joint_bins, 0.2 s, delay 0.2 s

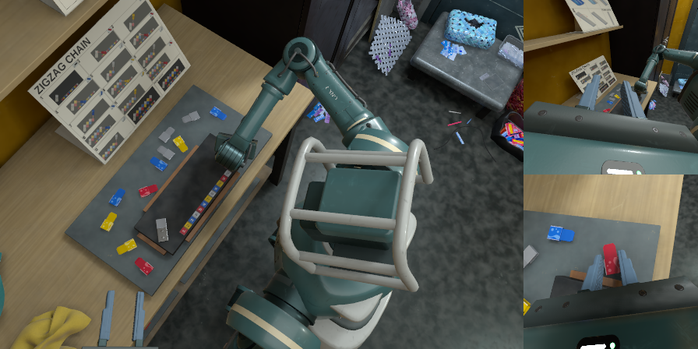R joints 92 27 -119 113 -116 101 158, 414 -213 33, 24 -59 -77, -93 -38 0, 25. L joints 25 56 53 124 -55 86 -19, 283 313 471, 57 -82 -7, -79 -53 -31, 35. Torso joints 354. Base. Camera 92 279 1229, 16 -34 -93, -83 -56 6

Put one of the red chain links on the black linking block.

134 129 131 134 132 132 125 54 128 128 128 128 128 128 128 80 128 128 128 128
